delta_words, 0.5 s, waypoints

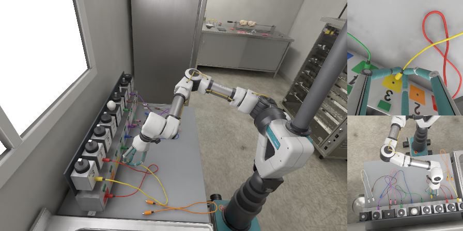R -150 736 535, -39 92 -1, -1 -2 -100, 4, tips 0 -16 199, 3 -1 198, -4 3 200. Base. Camera 781, 6 61 79, 100 -9 0

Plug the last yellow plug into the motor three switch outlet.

R left 24 away 1 tipaway 0 open 2t500508498i489496496m514492494 B500500500
